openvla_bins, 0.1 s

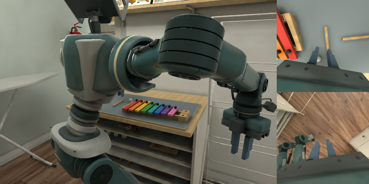R 298 177 554, 2 96 29, 49 24 -84, 23. L -120 15 1280, 2 96 29, -67 -21 71, 28. Base. Camera 460, -2 -96 -29

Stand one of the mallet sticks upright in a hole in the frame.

128 128 128 128 128 128 53 125 130 131 127 108 122 64 128 128 128
